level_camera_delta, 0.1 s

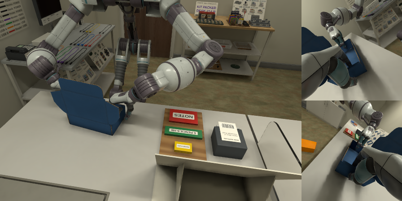R -347 636 765, 11 99 -5, 94 -12 -31, 3, tips 22 46 152, 23 83 153, 9 56 81. L -129 634 704, -10 100 1, 96 10 -27, 23, tips 21 -28 153, 22 -88 155, 8 -54 92. Base. Camera 681, 2 61 79, 100 -3 0

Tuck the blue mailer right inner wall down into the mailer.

R503520499503500502497t502518493i502489497m500499502 L501511499501500499501t500500500i500500500m500499505 B500500500
